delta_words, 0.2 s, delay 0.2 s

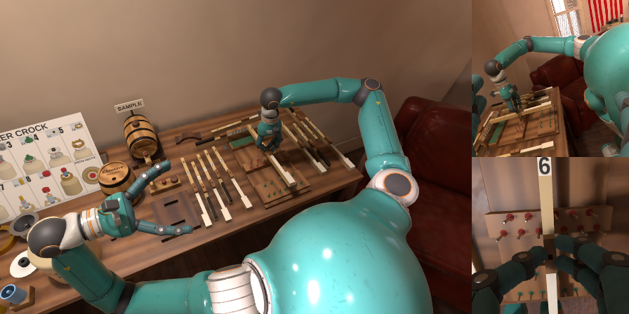R 121 765 715, 5 100 3, 91 -6 41, 7, tips 0 -12 145, 12 12 147, -12 12 146. L -134 500 322, 90 7 42, 37 35 -86, 126, tips 0 75 145, 12 -74 147, -12 -74 147. Base. Camera 893, 0 75 66, 100 0 0

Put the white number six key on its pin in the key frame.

R left 1 down 7 away 1 tipaway 2 close 7t500512495i500490496m500490496 L right 0
